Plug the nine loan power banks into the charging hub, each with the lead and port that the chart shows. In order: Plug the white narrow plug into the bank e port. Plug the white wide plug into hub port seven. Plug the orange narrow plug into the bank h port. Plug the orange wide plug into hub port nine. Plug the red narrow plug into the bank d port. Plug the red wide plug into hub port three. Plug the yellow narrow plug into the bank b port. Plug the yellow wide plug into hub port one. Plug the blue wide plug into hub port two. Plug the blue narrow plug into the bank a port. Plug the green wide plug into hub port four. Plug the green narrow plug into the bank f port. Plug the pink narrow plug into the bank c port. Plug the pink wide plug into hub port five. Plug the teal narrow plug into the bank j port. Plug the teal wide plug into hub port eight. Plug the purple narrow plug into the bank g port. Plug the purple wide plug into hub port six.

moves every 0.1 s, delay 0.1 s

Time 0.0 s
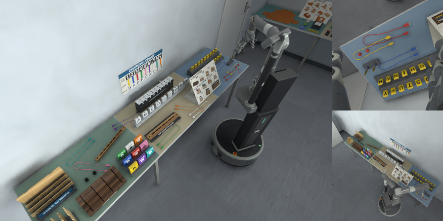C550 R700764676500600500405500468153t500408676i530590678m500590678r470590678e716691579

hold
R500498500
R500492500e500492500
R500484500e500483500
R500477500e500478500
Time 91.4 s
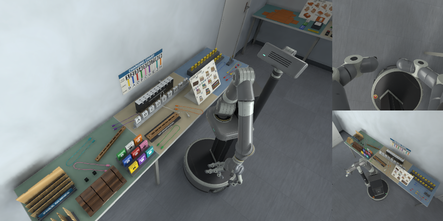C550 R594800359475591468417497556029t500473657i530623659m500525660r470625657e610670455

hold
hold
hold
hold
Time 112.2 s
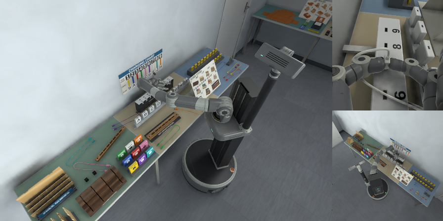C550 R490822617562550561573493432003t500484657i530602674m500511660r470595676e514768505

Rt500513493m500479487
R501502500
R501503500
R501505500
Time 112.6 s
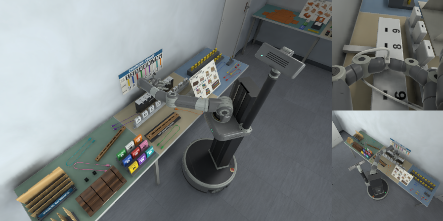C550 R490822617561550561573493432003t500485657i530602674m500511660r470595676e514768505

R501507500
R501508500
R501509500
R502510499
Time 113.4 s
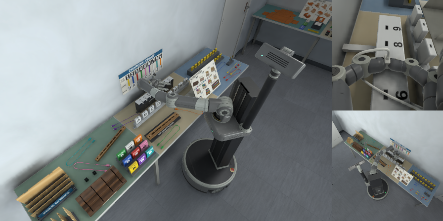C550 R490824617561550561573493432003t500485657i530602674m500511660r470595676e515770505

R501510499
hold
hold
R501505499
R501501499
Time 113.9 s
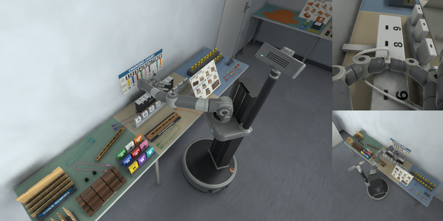C550 R490824617561550561573493432003t500485657i530602674m500511660r470595676e515770506

R501499499
R501498499
R501498500
hold
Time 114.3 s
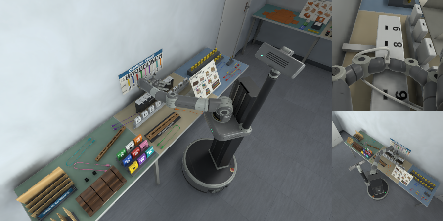C550 R490824617561550561573493432003t500485657i530602674m500511660r470595676e515769505

hold
R501499499
Rt500509495m500485491r500508496
R501500500t500501498i500512492m500498496r500519490
Rt500496500i500519487m500507499r500523486
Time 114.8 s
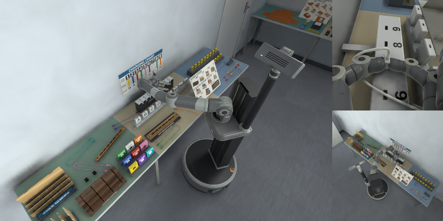C550 R490824617562550561573493432003t500484657i530602674m500511660r470598675e515769505

R500498499t500495501i500518487m500508500r500520486
R500496499t500495501m500508501r500512490
Rt500496501i500505496m500504501r500510491
Rt500498500i500505495m500501500r500509492
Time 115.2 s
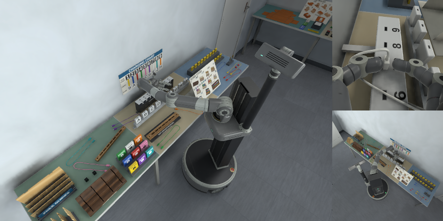C550 R491823617562550561573493432016t500480658i530620662m500519660r470618662e514768505

Ri500505496r500505496
hold
R499498500t500496500i500503497m500504500r500502498
R495488497t500492500i500504496m500506500
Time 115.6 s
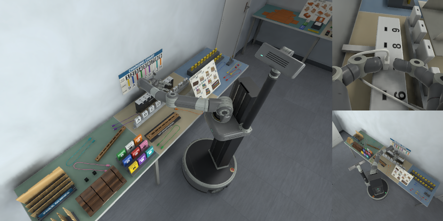C550 R491823617562550561573493432017t500479657i530622660m500519660r470624658e514768505

R491476493t500491500i500504496
R486464488t500492500i500503497
R485459484499501501500t500495501
R493464479496504507500i500503497
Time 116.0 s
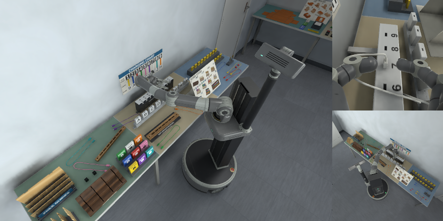C550 R486811613561550561573493432031t500471657i530620661m500525660r470624657e514764504

R504475475491506515500t500501501i500503497
R514492475488507518500t500503500i500503497
R521506478487507519500
R523515481488507521500i500503497
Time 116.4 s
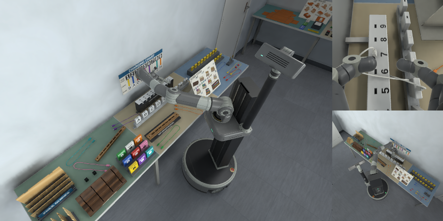C550 R488804603553570548568499427031t500471658i530618663m500525660r470624657e514747495

R524516482488508523500i500503497
R525516482489509524500t500501500
R525517483491509525500
R526518482492510525500
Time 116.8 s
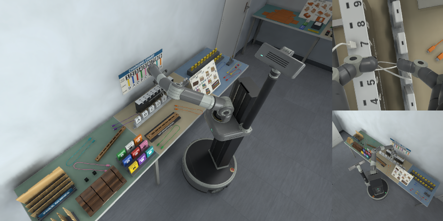C550 R498812595528591529557509419030t500472658i530616665m500525660r470624657e518728488

R526518481492512525500i500506495
R527519481492514524500
R528520481492514524500
R529522479492515523500i500505496
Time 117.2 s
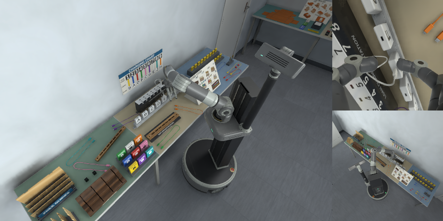C550 R509821586496599517536517408030t500472658i530618663m500525660r470624657e528710487

R531523478490516522500i500505496e527472529
R533526476487515521500i500505496e524481539
R533529476485514520500i500504496
R531531478483512517500i500503497
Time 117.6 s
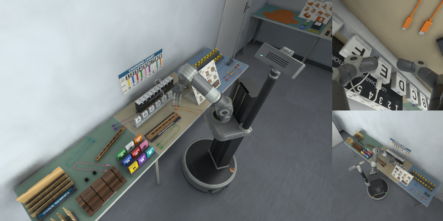C550 R522832575467594506508509401030t500472658i530622659m500525660r470624657e539697499

R527533481483509513500
R517533488487505508500
R508529495492502504500
R503517498
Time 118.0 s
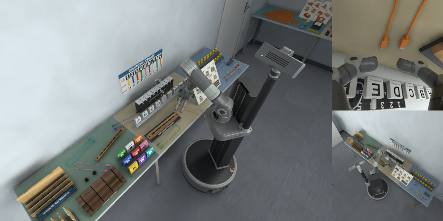C550 R532846568452587492496489401030t500472658i530624657m500525660r470624657e542703520

R501505499498500501500
hold
hold
R497506502500501497500t500504500m500497500
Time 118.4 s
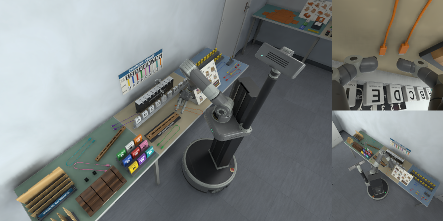C550 R532848568450586490496486401030t500472658i530624657m500525660r470624657e541707525

R496511503500502495500t500503499i500499501m500495498r500499501
R497514502499503495500t500503500i500501500m500497500r500500499
R499513502499503495500t500503499i500498501m500495498r500498501
R499511501500502497500t500507497i500494505m500490496r500493506
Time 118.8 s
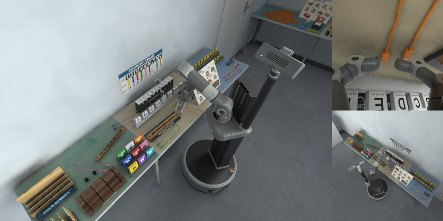C550 R531853569456589490492485401023t500475658i530625657m500521659r470623658e538711524

R500509500t500500499i500499500m500499500r500501499
R500507500t500499501i500503497m500503502r500503498
R500504500i500504497
R500502500
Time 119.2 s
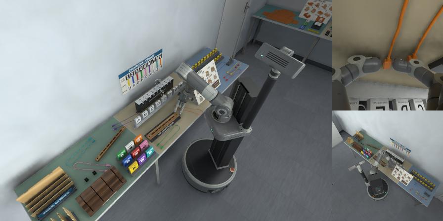C550 R531857569457590491490486401018t500478656i530618663m500519659r470624657e535714524

Ri500505496
Rt500498502i500505495
Ri500504496
Rt500503502m500496500
hold
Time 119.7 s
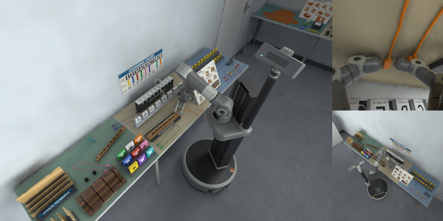C550 R531857569457590492490486401020t500478657i530621661m500521660r470625657e535714523

Rt500504501m500495500
Rt500503501m500495500
Rt500503501m500495500
Rm500495500
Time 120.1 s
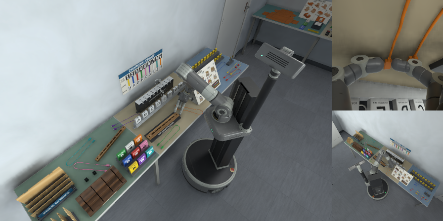C550 R531857569457590492490486401010t500482657i530620661m500515660r470625657e535714524

Rt500503501m500495500
Rt500498501m500499500
Rt500501499i500503497m500495497r500498502
Rt500505497i500499501m500489493r500494505
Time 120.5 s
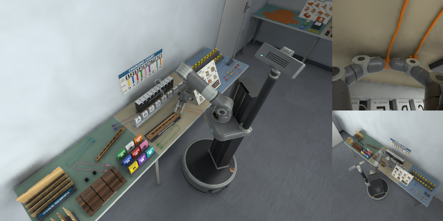C550 R531857569457590492490486401006t500483657i530620661m500513661r470625657e535714524

Rt500508496i500495504m500486491r500492507
Ri500493505r500492507
Rt500509496i500492506m500485491r500492506
Ri500492506r500492506
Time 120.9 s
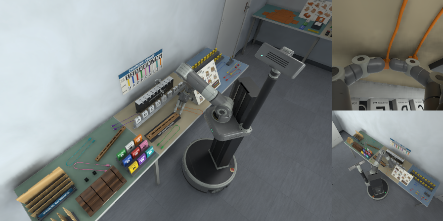C550 R531857569457590491490486401006t500483657i530614666m500512660r470618663e535714524

Ri500492505r500492506
R500499499i500495503r500492505
R499488499500499500500
R499473500501498500500t500509495i500495503
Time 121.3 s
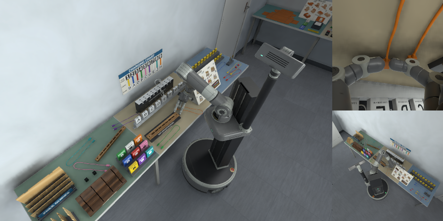C550 R531856569457590491490485402006t500483658i530608670m500512660r470610669e535714524

R500458499501495500500t500508495i500494503m500487493r500494504
R499449498500491500500t500507496i500494503m500489494r500493504
R498444499500489500500t500508495i500495502m500488493
R498441500501488500500t500509494i500495502m500486492r500498501
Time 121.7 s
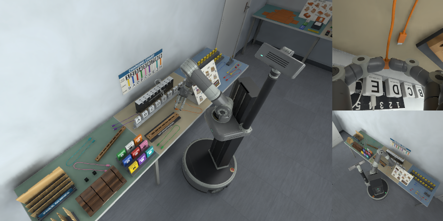C550 R531837568458590488500487401006t500483658i530601673m500512660r470602674e542701517

R498440499501487500500i500495502r500498501
R497440498501486500500t500510494i500495502m500485492
R497440498500485500500
R497440499500484500500
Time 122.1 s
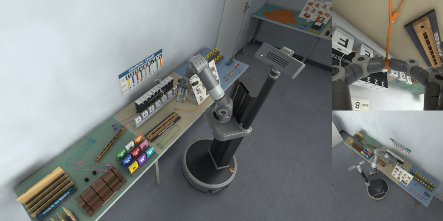C550 R530811568461590482519489402006t500483658i530596676m500512660r470599675e555685506

R497439499501483500500
R497440499501483501500
R497440498500483501500
R497440499500483502500
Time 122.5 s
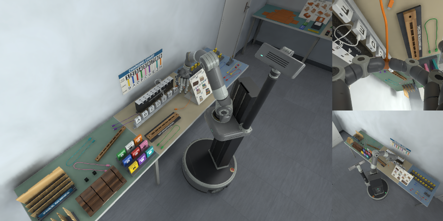C550 R529784567465590475543492410006t500483658i530594676m500512660r470599675e569675500

R497439498501482502500
R497439498501481502500
R497440498501481503500
R497440499501481503500
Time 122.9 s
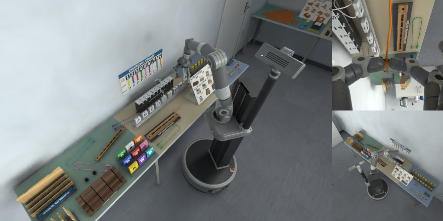C550 R528758566470590469565496424006t500483658i530594676m500512660r470599675e580671497

R497440498502480503500
R497440497502480503500
R498440495503480502500
R500441494505480502500
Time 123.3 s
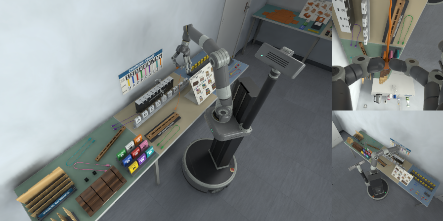C550 R527732565476591465584502446006t500483658i530594676m500512660r470599675e584670498

R508444489506480502500
R517450483507480501500
R528468476509480499500
R537487471510481498500
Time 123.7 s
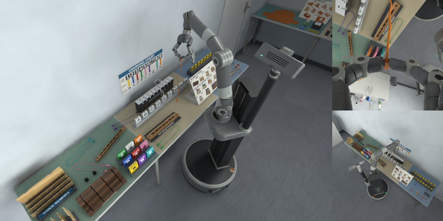C550 R533709560484594470596508474006t500483658i530594676m500512660r470599675e589669498

R541499469511482497500
R541504470512482496500e562498477
R530519476513481495500e552502480
R515541485516480493500
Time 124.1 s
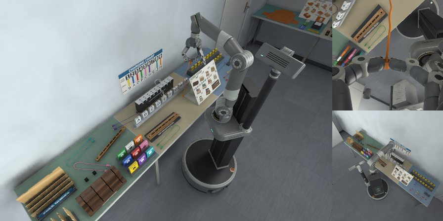C550 R550710547494599484600506502006t500483658i530594676m500512660r470599675e614666487

R504555494518480491500
R499558500518480490500
R497556504518480490500
R495556510519481490500
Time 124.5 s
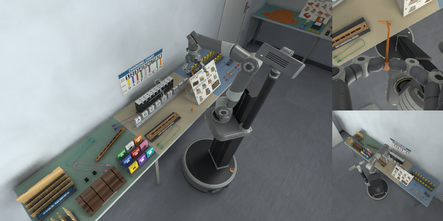C550 R552733546508599510594489532005t500483658i530594676m500512660r470599675e627667482

R492553517519481489500
R490550525519481488500
R488547532518482488500
R487545537517483488500
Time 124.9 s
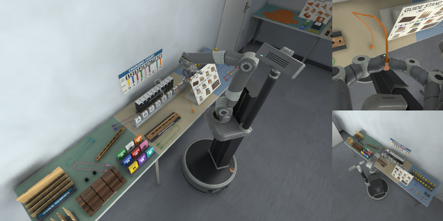C550 R549756555518590541577461550005t500483658i530594676m500512660r470599675e622666483

R487543540516484488500
R487541541515485488500
R487539542512488491500
R487538544507493495500
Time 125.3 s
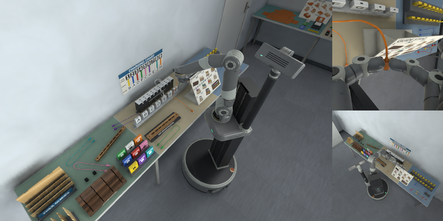C550 R544774573522574563555437555006t500483658i530594676m500512661r470599675e601666488

R487538545
R487538546
R487537546501499501500
R487536545
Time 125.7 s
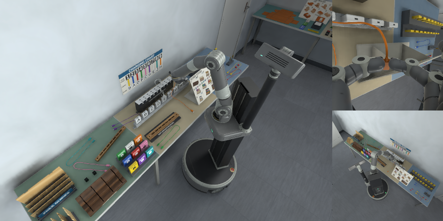C550 R538791593522571566551433554006t500483658i530594676m500512661r470599675e577672497

R487529538496502502500
R487517526487506505500
R491507514487506505500
R497501506494503503500
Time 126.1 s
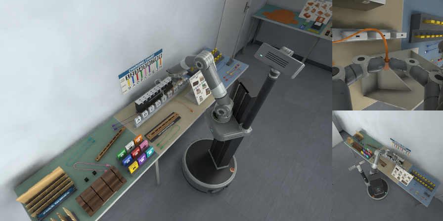C550 R532802607523579557557442558006t500483658i530594676m500512661r470599675e564681509

Rm500487493r500499500
Rt500506496i500499501m500492496
Rt500505497m500493497r500499500
Rm500493496r500497501
